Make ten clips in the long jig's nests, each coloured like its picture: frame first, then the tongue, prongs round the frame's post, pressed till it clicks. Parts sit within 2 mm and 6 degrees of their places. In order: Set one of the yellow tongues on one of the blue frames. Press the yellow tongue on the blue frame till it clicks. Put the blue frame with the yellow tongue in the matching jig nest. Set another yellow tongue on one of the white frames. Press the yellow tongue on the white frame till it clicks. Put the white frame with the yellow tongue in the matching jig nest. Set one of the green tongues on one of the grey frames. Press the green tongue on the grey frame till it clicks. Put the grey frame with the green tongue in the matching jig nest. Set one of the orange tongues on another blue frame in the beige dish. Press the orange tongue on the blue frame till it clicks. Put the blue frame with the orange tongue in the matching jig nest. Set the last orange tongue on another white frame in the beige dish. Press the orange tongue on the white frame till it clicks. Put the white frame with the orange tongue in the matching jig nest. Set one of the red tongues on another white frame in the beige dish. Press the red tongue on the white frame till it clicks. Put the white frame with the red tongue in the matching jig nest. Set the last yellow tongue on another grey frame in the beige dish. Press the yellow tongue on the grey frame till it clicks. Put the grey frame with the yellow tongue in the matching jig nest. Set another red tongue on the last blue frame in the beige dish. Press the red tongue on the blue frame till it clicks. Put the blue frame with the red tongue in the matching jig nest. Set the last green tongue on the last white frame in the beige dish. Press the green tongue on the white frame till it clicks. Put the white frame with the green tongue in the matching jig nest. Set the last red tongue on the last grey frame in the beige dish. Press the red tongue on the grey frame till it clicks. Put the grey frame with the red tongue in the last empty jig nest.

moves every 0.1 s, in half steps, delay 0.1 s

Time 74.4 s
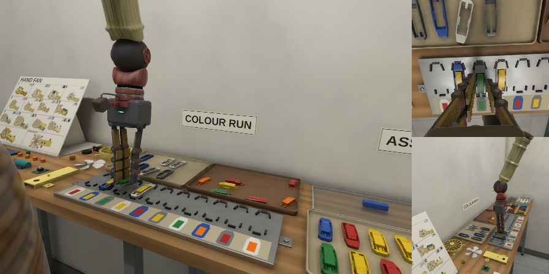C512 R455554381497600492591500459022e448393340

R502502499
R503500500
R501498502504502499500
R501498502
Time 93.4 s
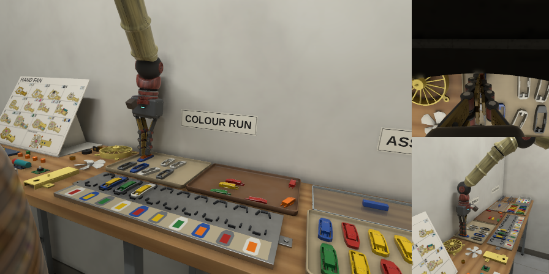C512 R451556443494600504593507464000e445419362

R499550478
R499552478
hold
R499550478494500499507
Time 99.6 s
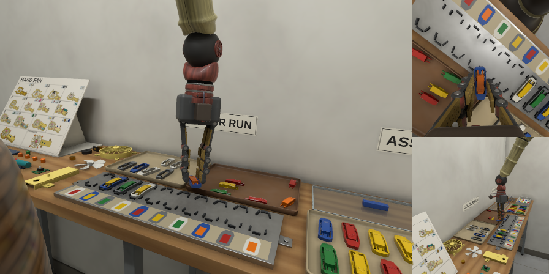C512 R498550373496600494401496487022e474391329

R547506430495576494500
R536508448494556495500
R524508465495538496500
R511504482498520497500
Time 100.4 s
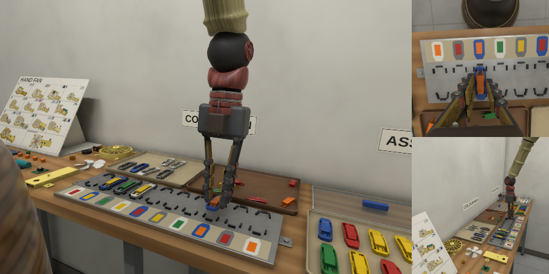C512 R507552358497600492409500541022e480391324

hold
R499502498500498500500
R498508497
R496512495
R498508497
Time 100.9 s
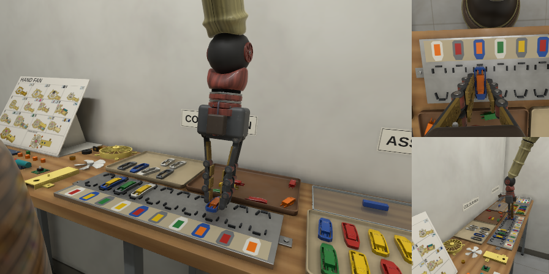C512 R507553358497600492409500541022e480392325

R500504500
R501500502503500500500
R501498502504502499500
R501498502506502498500
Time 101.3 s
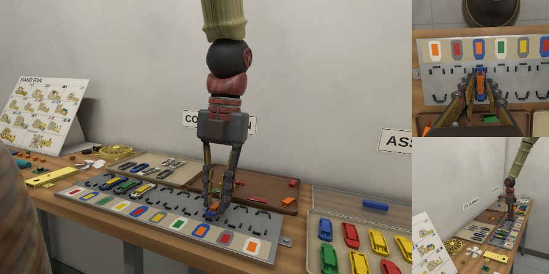C512 R507555358496600493409500540022e480393325

R500498500505502496500
R499500498508500497500
hold
R499498498503498498500
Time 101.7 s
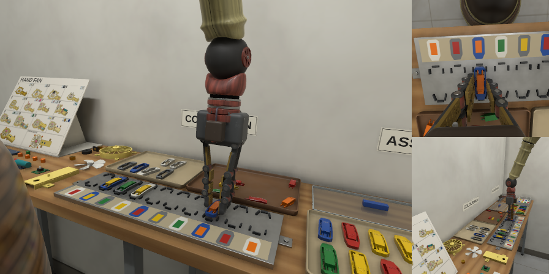C512 R507555358498600496409500541022e480393324

R500498497502496499500
hold
R499498498503498500500
R499500498503500498500
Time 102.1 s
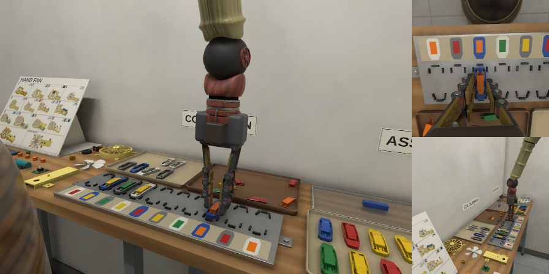C512 R507556358499600498408500540022e480392324

hold
R499500498502502499500
hold
hold
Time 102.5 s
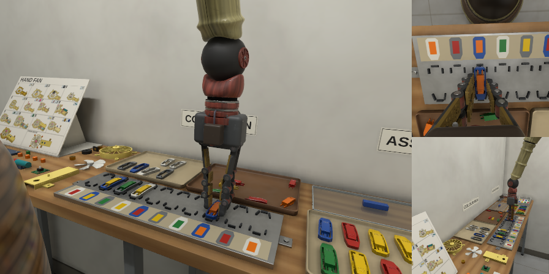C512 R507556358500600500409500540022e480392323

hold
R499498498500500500510
R499498498500500500509
hold
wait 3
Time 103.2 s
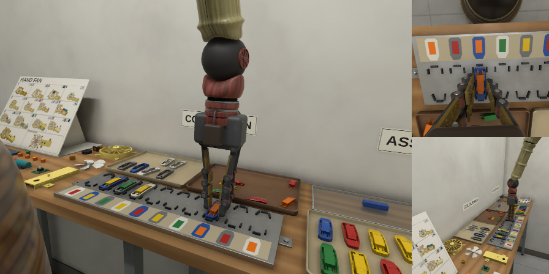C512 R507556358500600500409500540025e480392323

Re509498508
hold
R499486498
R498468497
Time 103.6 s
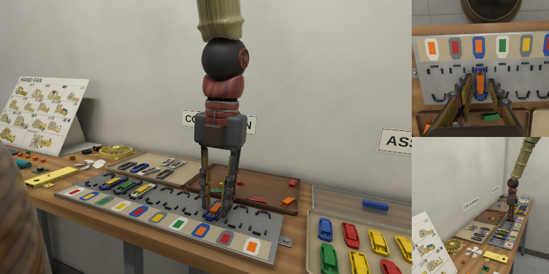C512 R507556358500600500409500540031e480392324

R504460499500492500485
R511470502500476500500
R522482506500456500500
R534486509501434502500
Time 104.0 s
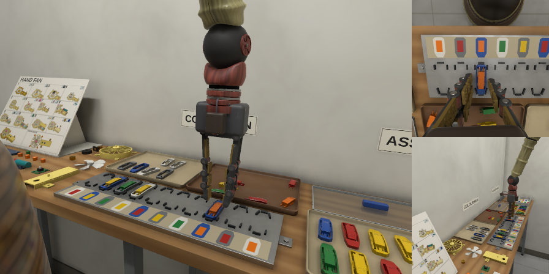C512 R508550358500600500406500534031e479388321

R544488512501416502500
R550490513500404500500
R551490514500398500500
R552492516500396500500
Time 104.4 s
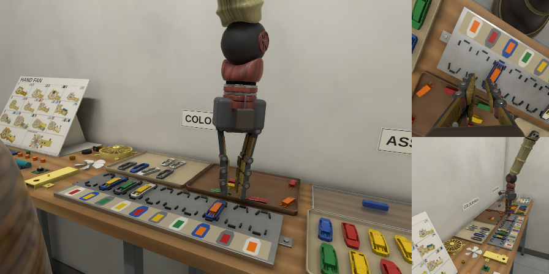C512 R518548361500600500405500469016e484390321

R551496514500396500500
R552496513502396499500
R551498514502396499500
R551500514500396500500
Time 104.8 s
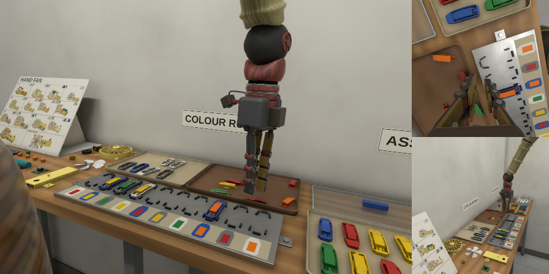C512 R529548364500600500451500413016e489393321

R551504514500394500500
R552506516502394499500
R548508514502400499500
R544510512500410500500
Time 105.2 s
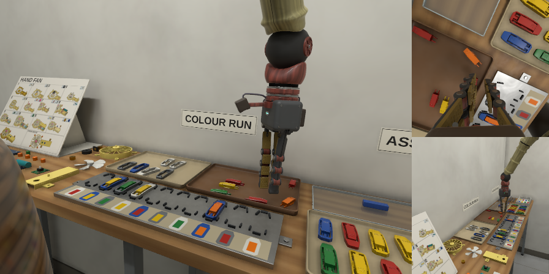C512 R540550368500600500524500403016e495399323

R536508511500428500500
R523508508502448499500
R512506503502468499500
hold
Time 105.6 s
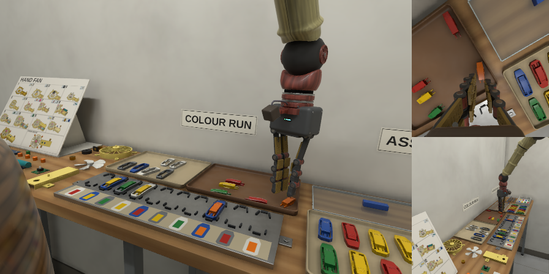C512 R547552370499600500565500424016e498403324

hold
hold
hold
hold
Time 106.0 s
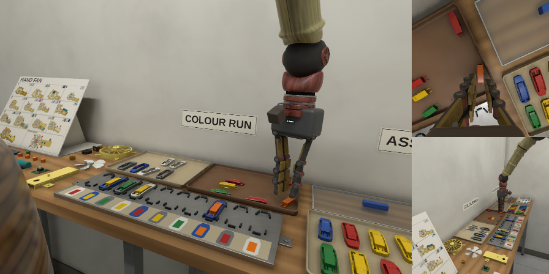C512 R548552370500600500567500426016e498403324

R494498499
hold
R494496499
hold
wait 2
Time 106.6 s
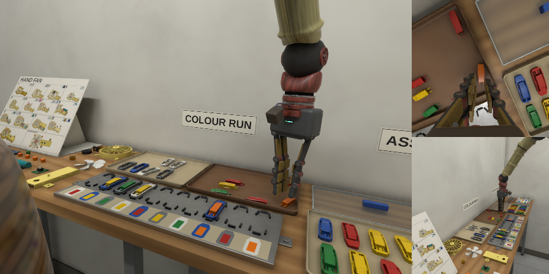C512 R547552370500600500567500426016e498403324

R499502498
R500506497
R500508497
R502508499
R499508498
